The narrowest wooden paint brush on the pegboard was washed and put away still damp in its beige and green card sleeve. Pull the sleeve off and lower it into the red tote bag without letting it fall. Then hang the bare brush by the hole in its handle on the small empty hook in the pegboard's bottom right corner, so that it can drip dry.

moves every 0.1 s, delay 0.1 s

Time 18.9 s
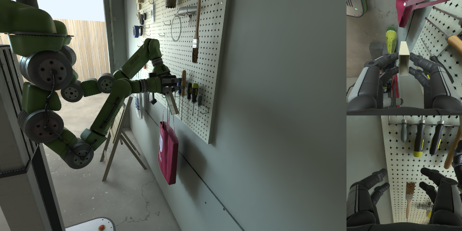C523 R507540461592496540460504592071t518456646i518543647m482543647r482456646e416600398 L495565492537590476579483559016t518515646i518483646m482483646r482515646e413556490

R507450508501499505500
R506451512
R505452515500500502500
R504454516
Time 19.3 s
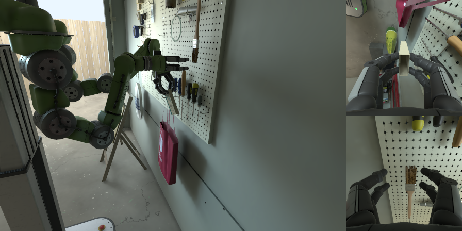C523 R511519467591500541459501591071t518456646i518543647m482543647r482456646e431587415 L495565492537590476579483559016t518515646i518483646m482483646r482515646e413556490

R504457515
R503468511
R501479507
R499490502
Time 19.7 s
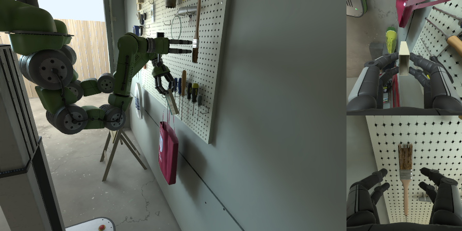C523 R513505472591501540460501591071t518456646i518543647m482543647r482456646e438576425 L495565492537590476579483559016t518515646i518483646m482483646r482515646e413556490

R499496499
hold
hold
R503500502t500503500i500497500m500497500r500503500
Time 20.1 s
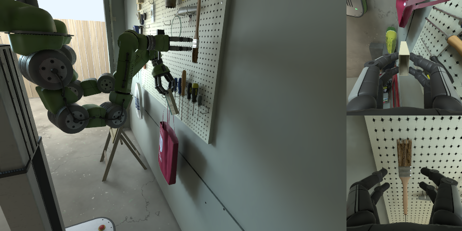C523 R513504472591501541459501591071t518456646i518543647m482543647r482456646e438575425 L495565492537590476579483559016t518515646i518483646m482483646r482515646e413556490

R509499505501500500500t500505500i500495500m500495500r500505500
R515498508t500505500i500495500m500495500r500505500
R520498509t500501500i500498500m500498500r500502500
R519499509t500507499i500489499m500489499r500511499
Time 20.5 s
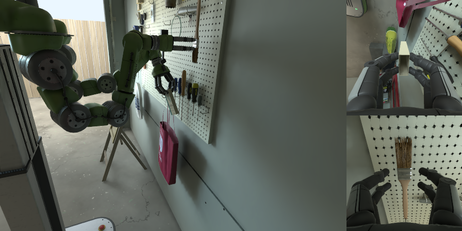C523 R520504475591500540460500591062t518461646i518539647m482539647r482461646e441574427 L495565492537590476579483559016t518515646i518483646m482483646r482515646e413556490

R515499507t500502500i500498500m500498500r500502500
R510498504t500509499i500488498m500488498r500511498
R505498502t500498501i500503501m500503501r500497501
R501499500i500504501m500504501r500496501
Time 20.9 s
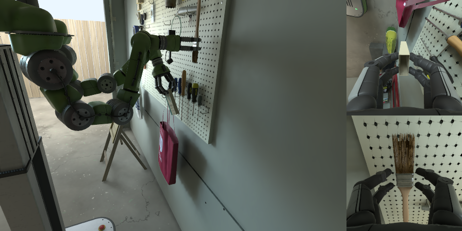C523 R525503478591500540460500591048t518467646i518531646m482531646r482469646e444572427 L495565492537590476579483559016t518515646i518483646m482483646r482515646e413556490

Ri500506501m500506501
Rt500499500
Rt500503500i500497500m500496500r500503500
Rt500505500i500495500m500495500r500505500
Rt500505500i500495500m500495500r500505500
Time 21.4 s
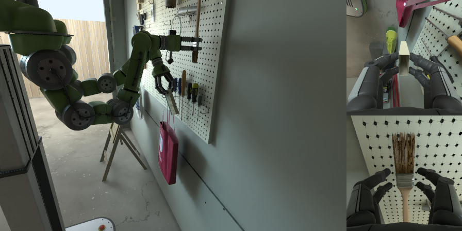C523 R525503478591500541459500591055t518465647i518535647m482535647r482465647e444572427 L495565492537590476579483559016t518515646i518483646m482483646r482515646e413556490

Rt500505500i500495500m500494500r500505500
Rt500505500i500494500m500494500r500505500
Rt500505500i500494500m500494500r500505500
Rt500506500i500494500m500494500r500506500
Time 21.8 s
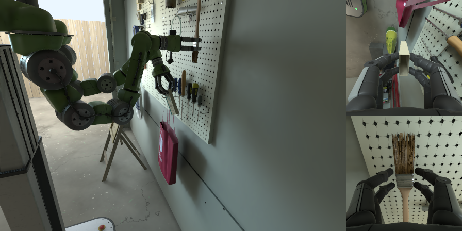C523 R525504478591500541459500591041t518471647i518528647m482528647r482471647e444572427 L495565492537590476579483559016t518515646i518483646m482483646r482515646e413556490

Rt500506500i500494500m500498500r500505500
Rt500501499i500498499m500497499r500502499
Rt500509497i500486495m500484495r500514496
Rt500518493i500474489m500472489r500526490
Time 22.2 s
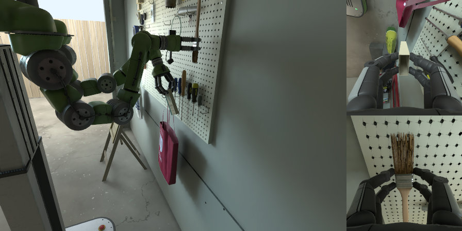C523 R525504478591500541459500591035t518474647i518525646m482526647r482473647e444572427 L495565492537590476579483559016t518515646i518483646m482483646r482515646e413556490

Rt500524491i500467486m500465485r500534486
Rm500467486
Ri500469487
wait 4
R498499499
hold
hold
hold
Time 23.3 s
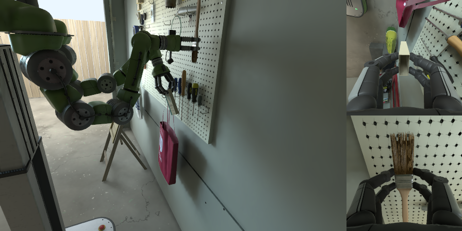C523 R525503478591500541459500591032t519475646i518524646m482525646r482474646e444572427 L495565492537590476579483559016t518515646i518483646m482483646r482515646e413556490

R499498499
R498497498500500499500
R496497497
R492498496501500500500
R486499495501500501500
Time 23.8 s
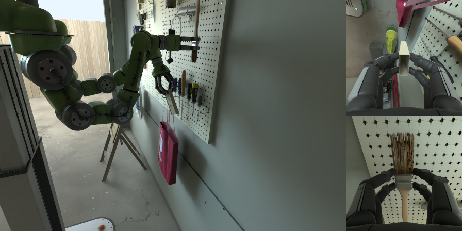C523 R524503477591500541459500591032t519475646i518524646m482525646r482474646e444572427 L495565492537590476579483559016t518515646i518483646m482483646r482515646e413556490

R481498495501500503500
R476497498502500507500
R473496503503500510500
R475495505503501511500
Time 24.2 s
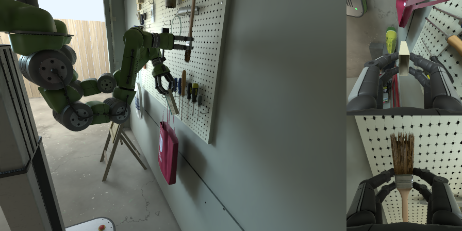C523 R515502477591507541460493591032t519475646i518524646m482525646r482474646e440570430 L495565492537590476579483559016t518515646i518483646m482483646r482515646e413556490

R478495505503501510500
R480494504503501509500
R481493504503501509500
R480493504503501510500
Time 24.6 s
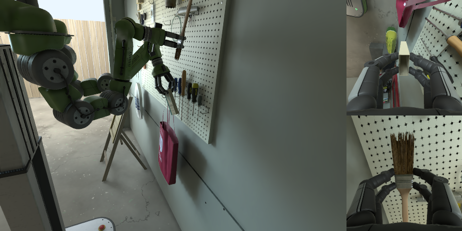C523 R506501480590518540463483591032t519475646i518524646m482525646r482474646e437563435 L495565492537590476579483559016t518515646i518483646m482483646r482515646e413556490

R479491504503502511500
R479490505503502511500
R480489506503502510500
R480488506503502511500
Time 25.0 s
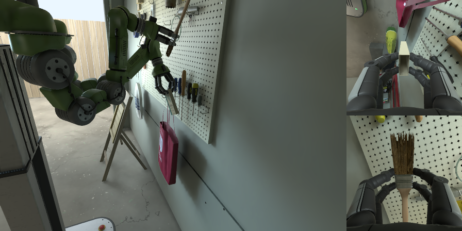C523 R498497483587529539469472591032t519475646i518524646m482525646r482474646e433553441 L495565492537590476579483559016t518515646i518483646m482483646r482515646e413556490

R480487506503503512500
R480486507503503512500
R481485507503504511500
R482484507503504511500
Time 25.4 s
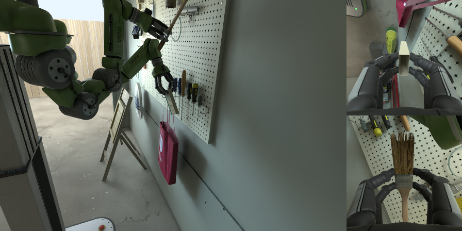C523 R490492487583543536480463591032t519475646i518524646m482525646r482474646e429539445 L495565492537590476579483559016t518515646i518483646m482483646r482515646e413556490

R482483507503504512500
R483482508504503512500
R480478509505503511500 L499501497
R482479509503504511500t500520492i500479490m500473487r500529486
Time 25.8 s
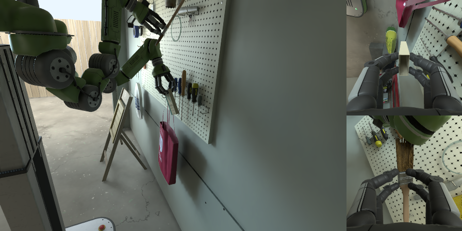C523 R483485491577555533492456589000t518491641i518502638m482504639r482494640e426524447 L495566492537590476579483559016t518515646i518483646m482483646r482515646e413556490

R486481508503505512500t500512496i500487495m500484493r500517493
R489482508503505511500t500491505i500513508m500511507r500490506
R494489505501503507500t500495505i500509508m500507507r500494506e498473492
Rt500498503i500506506m500505505r500496504
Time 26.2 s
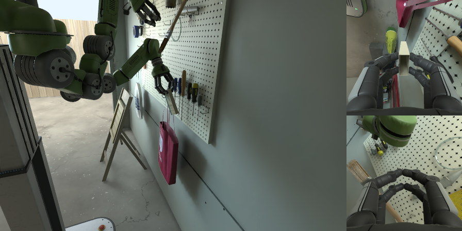C523 R478479496570564530505453588007t518486645i518509644m482510645r482489645e424508445 L495565492537589476579483559016t518515646i518483646m482483646r482515646e413556490

Ri500500502m500499502r500501502
Rt500505500i500496500m500496500r500504500
Ri500495500m500495500r500505500
R499499498t500504500i500495500m500495500r500505500
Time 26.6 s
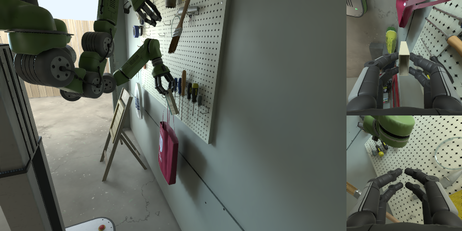C523 R478479495570565531505453588000t518491646i518506647m482507647r482492646e424507444 L495565492537590476579483559016t518515646i518483646m482483646r482515646e412556490

Rt500505500r500504500
Rt500502500i500497499m500497499r500503499
Rt500509496i500486493m500486493r500514494
Rt500504498i500493497m500493497r500507497
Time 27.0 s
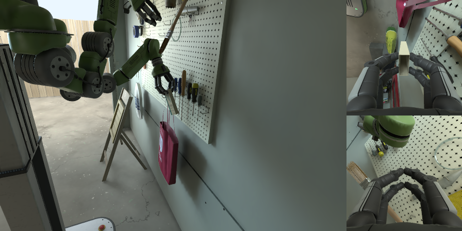C523 R478479495570565531505453588000t518493647i518505647m482505647r482493647e424507444 L495565492537589476579483559016t518515646i518483646m482483646r482515646e412556490

Rr500506498
R499500497t500503499i500495498m500495498r500505498 L498500498
R499501494499499498500t500493500i500506500m500505500r500494500 L496502499
R500502489497497496500t500478501i500523501m500523501r500478501 L494506500
R502504481495495494500t500470500i500533500m500532500r500469500 L490511500
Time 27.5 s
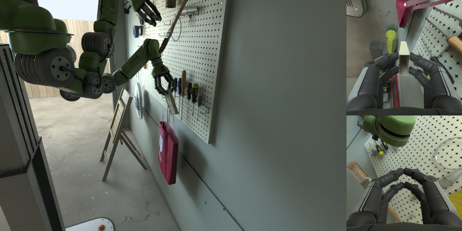C523 R479479494571564531503454589003t518489647i518508646m482508647r482491647e424509443 L494566492537589476579483559016t518515646i518483646m482483646r482515646e411557490

R503506474493493492500 L486515500
R503507471492492490500m500515499 L484518501
R504508470491492490500 L483519501
R504508470491492490500 L484518501
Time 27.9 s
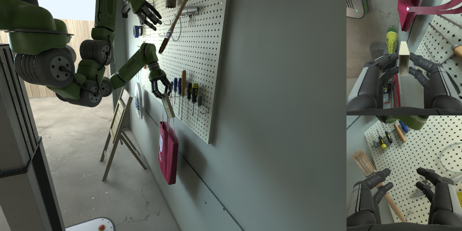C523 R480482484575558532488464593060t518462647i518538647m482537647r482463647e423519437 L488573493538589476579483559016t518515646i518483646m482483646r482515646e405564489

R504508471491493490500r500499500 L486516502
R504508472491493490500 L489512501
R504508471491492490500 L493508500
R504508471491492490500
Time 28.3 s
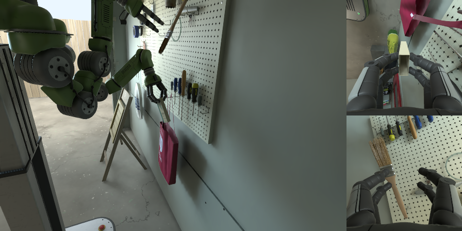C523 R481485472579551534472480594062t518461647i518539647m482539647r482462647e424529432 L483580494538589476579483559016t518515646i518483646m482483646r482515646e400568489

R504508474492494491500 L499501499
R503506481494496494500
R501503488496497496500
R499500494
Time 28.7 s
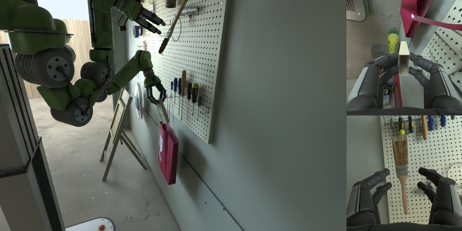C523 R483488462582545536462494592062t518461647i518539647m482539647r482462647e426536429 L483580494537589476579483559016t518515646i518483646m482483646r482515646e400569489

hold
hold
L499499499
R500500499t500503500i500497500m500497500r500502500
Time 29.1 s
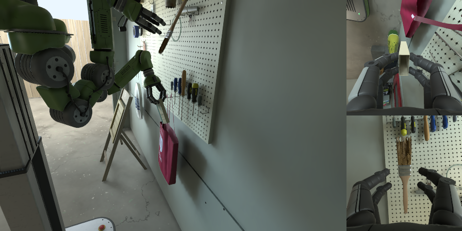C523 R483488462582545536461495592062t518461647i518539647m482539647r482462647e427536429 L483580495537589476579483559016t518515646i518483646m482483646r482515646e400569489

R504502501t500507499i500491499m500490499r500509499e506503505 Li500518493r500481491
R509505503t500502500i500498500m500498500r500502500e511505508 Le501500501
R514509507
R518510509500500501500m500503500
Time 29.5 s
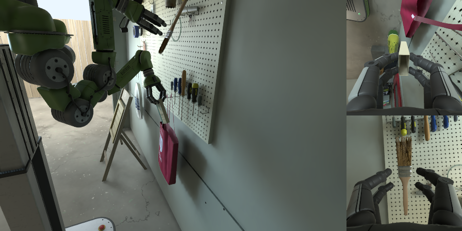C523 R486490463582545536462495592053t518465646i518534646m482534647r482466646e430538432 L483580494537590476579483559016t518515646i518483646m482483646r482515646e400569489

R517509508i500501500
R513508506
R508506504
R504502501e502503498
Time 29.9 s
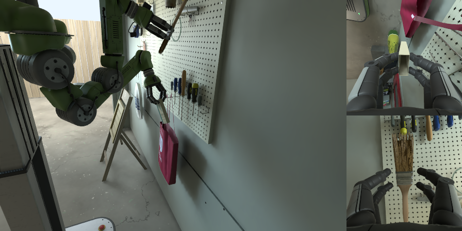C523 R493495467581546536462495592056t518464647i518536647m482536646r482464647e435541433 L483580495537590476579483559016t518515646i518483646m482483646r482515646e400569489

R501500500e500501496
Re500501499
hold
Rt500504500i500497500m500497500r500503500
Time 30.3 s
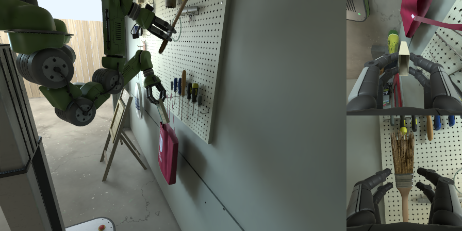C523 R494495467581546536462495592056t518464647i518536647m482536646r482464647e435541432 L483580494537590476579483559016t518515646i518483646m482483646r482515646e400568488

Rt500505500i500495500m500495500r500505500
Rt500505500i500495500r500505500
Rt500505500i500495500m500495500r500505500
Rt500505500i500495500m500495500r500505500
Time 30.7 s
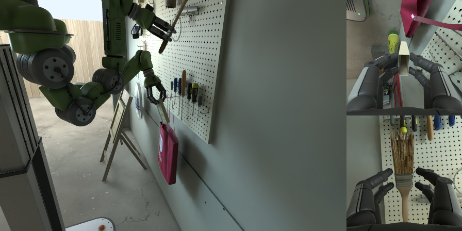C523 R494495467581546536462495592046t518469647i518531647m482532647r482468647e435541432 L483580495537590476579483559016t518515646i518483646m482483646r482515646e400568489

Rt500506500i500495500m500495500r500505500
Rt500506500i500495500m500495500r500505500
Rt500501500i500495500m500495500r500505500
Ri500500499m500500499r500505500
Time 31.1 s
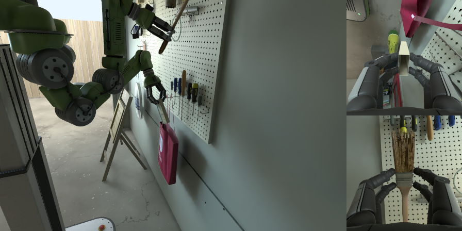C523 R494495467581546536462495592038t518474647i518528647m482527647r482474647e435541432 L483580495537589476579483559016t518515646i518483646m482483646r482515646e400568489

Rt500508498i500492498m500492498r500508498
Rt500517495i500480494m500480494r500520493
Rt500519493i500474491m500475491r500524490
Rr500522491
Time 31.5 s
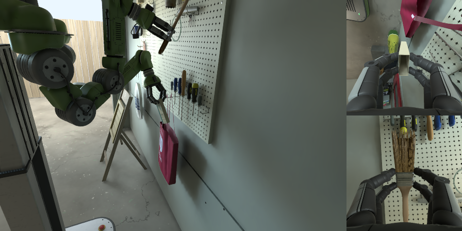C523 R494495467581546536462495592035t518476647i518527646m482526646r482476646e435541432 L483580495537590476579483559016t518515646i518483646m482483646r482515646e400568489

Rm500476492r500522492
Rt500517494r500521492
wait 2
R508505501501500495500
R517510504503500489500
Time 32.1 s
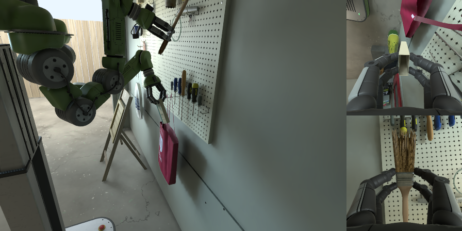C523 R495496467582543536461496592034t519476646i518527646m482526646r482477646e436544433 L483580494537589476579483559016t518515646i518483646m482483646r482515646e400568489

R524512507505499486500
R528512509506499485500
R530511510506500484500t500518493i500473490m500475491r500523491
R529509510506500484500t500520492i500470488m500472489r500526489
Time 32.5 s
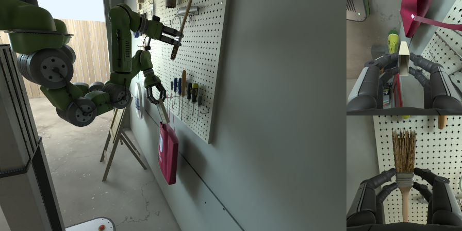C523 R508500471589522539460498592034t519477646i518527646m482526646r482477646e442562434 L483580495537590476579483559016t518515646i518483646m482483646r482515646e400568489

R527506510506500485500t499522491i500467486m500469487r500529488
R525504509505499487500t499523490i500466485m500467486r500530487
R521502507503499490500
R517501505502500493500i500466486
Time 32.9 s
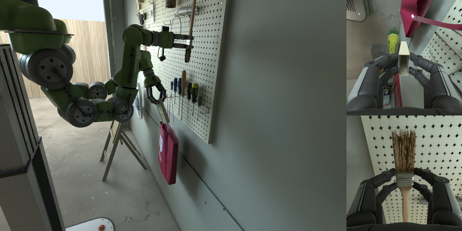C523 R521502476591501541459501591034t518477646i518526646m482526646r482477646e445572430 L483580494537589476579483559016t518515646i518483646m482483646r482515646e400568488

R509500502502500496500
R502499500501500498500t500516495i500476492m500478493r500520493
Rt500505498i500492498m500492498r500507498
Rt500499500i500501500m500501500r500499500
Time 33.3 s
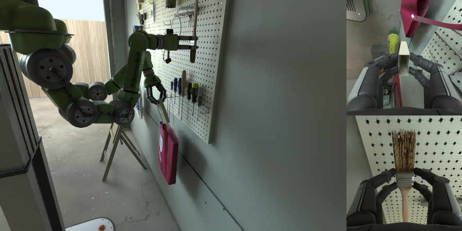C523 R523502476591499541459501591035t519476646i518527646m482526646r482476646e445574429 L483580495537590476579483559016t518515646i518483646m482483646r482515646e400568488

Rt500499500i500501500m500501500
Rt500499500i500501500m500501500r500499500
Rt500498500i500502500m500502500r500498500
Rt500494500i500505500m500505500r500494500
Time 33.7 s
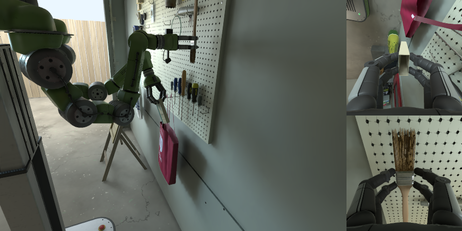C523 R522502476591499541459501591040t519473647i518529647m482528646r482474646e445574429 L483580494537590476579483559016t518515646i518483646m482483646r482515646e400568488

Rm500505500r500494500
Ri500502500m500502500
hold
Ri500499500
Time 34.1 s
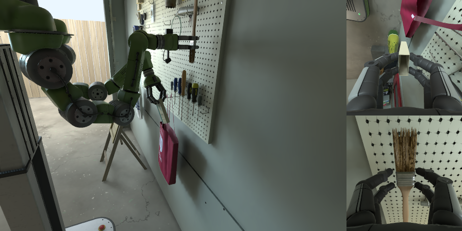C523 R522502476591499541459501591048t519468647i518532646m482532646r482468646e445574429 L483580494537590476579483559016t518515646i518483646m482483646r482515646e400568488

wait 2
R498502499500500501500
R498504500t500503500i500497500m500498500r500502500
R498502499500500501500t500505500i500495500m500495500r500505500
Rt500505500i500495500
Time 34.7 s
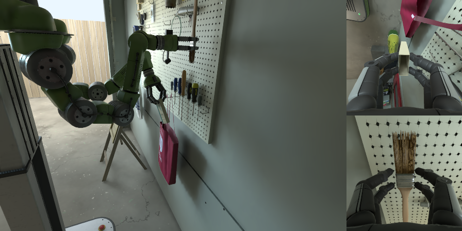C523 R522503476591500541459500591043t519471647i518530647m482530646r482470646e445574429 L483580494537590476579483559016t518515646i518483646m482483646r482515646e400568488

Rt500505500i500495500m500495500r500505500
Rt500505500i500495500m500496500r500504500
Rt500501500i500499500m500499500r500500501
Rt500508498i500487497m500487497r500512497
Rt500517494i500475491m500475491r500525491
Rt500524490i500467485m500467486r500533485
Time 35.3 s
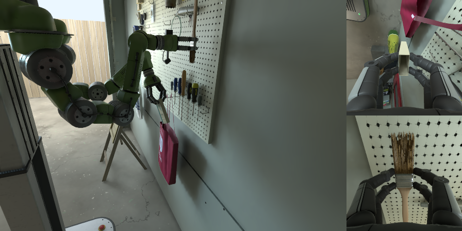C523 R522503476591500541459500591034t519475647i518525646m482525646r482474646e445574429 L483580495537590476579483559016t518515646i518483646m482483646r482515646e400568488

Ri500469486r500532486
Rt500522491m500469487
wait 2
R499498499
R498497499
R494498499501500501500
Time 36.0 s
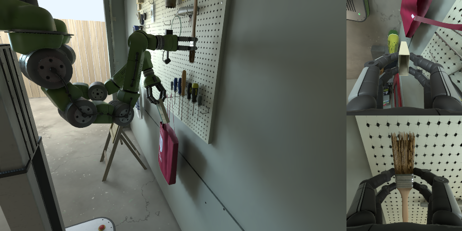C523 R522503476591500541459500591033t519476646i518525646m482525646r482475646e445574429 L483580494537590476579483559016t518515646i518483646m482483646r482515646e400568488

R489498499501500503500
R481497501502500507500
R475496503503501510500
R475495504503501511500
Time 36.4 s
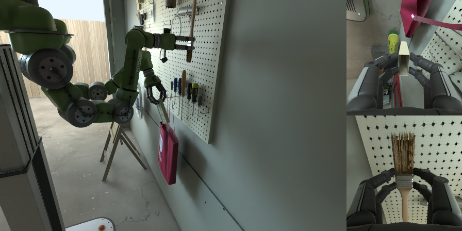C523 R517503477591506541460495591033t519476646i518525646m482525646r482475646e442571433 L483580494537590476579483559016t518515646i518483646m482483646r482515646e400568488

R478495504503501510500
R480494504503501509500
R480494504503501509500
R480493504503501510500
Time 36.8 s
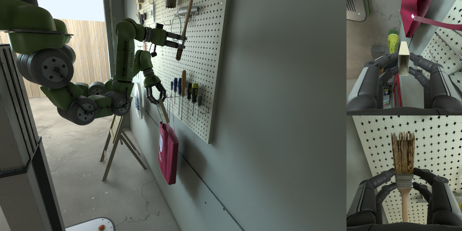C523 R507501480590517540463484591033t519476646i518525646m482525646r482475646e439564438 L483580495537590476579483559016t518515646i518483646m482483646r482515646e400568488

R480491505503502511500
R480490505503502511500
R480489505503502510500
R480488506503502511500
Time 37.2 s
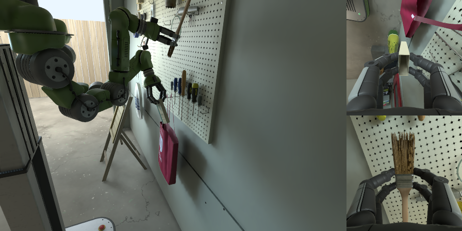C523 R499498483588528539468474591033t519476646i518525646m482525646r482475646e435554444 L483580495537590476579483559016t518515646i518483646m482483646r482515646e400568488

R480487507503503512500
R480486507503503512500
R480485507503503512500
R481484507503504512500
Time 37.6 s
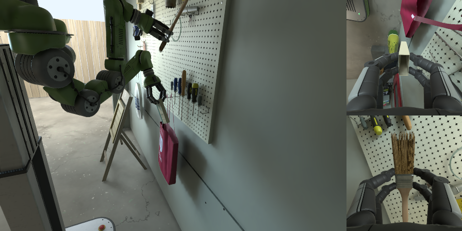C523 R491493487583541536478465591033t519476646i518525646m482525646r482475646e431540448 L483580495537590476579483559016t518515646i518483646m482483646r482515646e400568488

R483483507503504511500
R484483507503504511500
R485482507504504511500
R486481508503504511500
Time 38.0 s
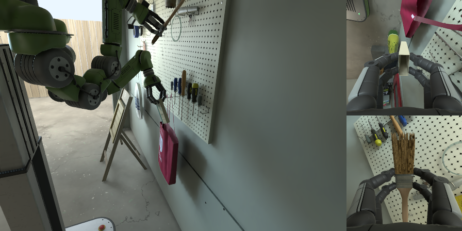C523 R484486491577554533491457590033t519476646i518525646m482525646r482475646e427524450 L483580495537589476579483559016t518515646i518483646m482483646r482515646e400568488

R487481507503505511500
R488481507502505511500
R489481508502505511500
R491482507502504510500
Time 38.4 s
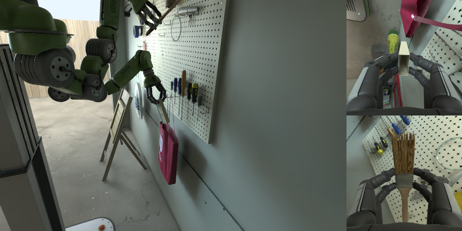C523 R479479495570565530506453588033t519476646i518525646m482525646r482475646e425506446 L483580495537589476579483559016t518515646i518483646m482483646r482515646e400568488

R493484506502504509500
R494485506502504508500
R495484506502504508500
R495482505501504508500
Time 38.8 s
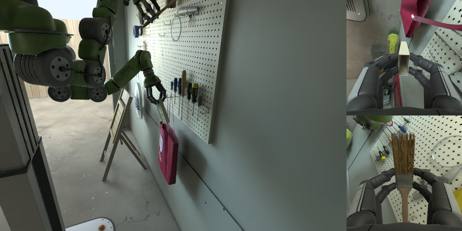C523 R476472499563573527518452586033t519476646i518525646m482525646r482475646e424490443 L483580495537589476579483559016t518515646i518483646m482483646r482515646e400568488

R494482504501504507500
R494484502501503505500
R494487499501502503500
R494489497
